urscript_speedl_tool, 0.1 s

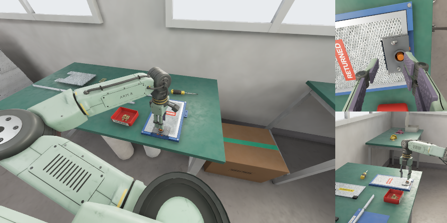R -31 459 358, 0 100 0, -38 0 -92, 46. Base. Head 13 47. Camera 530, 0 73 68, 100 0 0

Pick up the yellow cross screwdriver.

speedl(in_tool([-0.043, -0.172, -0.016, -0.01, 0.00, 1.48]), a=5)
rq_move(155)
set_base([0.000, 0.000, 0.00])
set_head([0.00, 0.00])
